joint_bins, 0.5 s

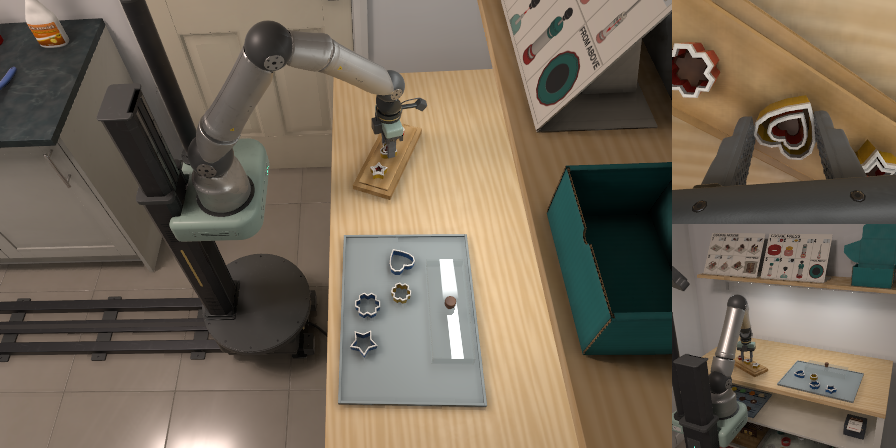R joints 4 27 23 110 -14 46 12, 502 122 934, 0 0 -100, 25 -97 0, 44. Torso joints 511. Camera 445 -937 2087, -6 57 -82, 100 1 -7

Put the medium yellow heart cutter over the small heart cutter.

128 128 128 128 128 128 128 152 128
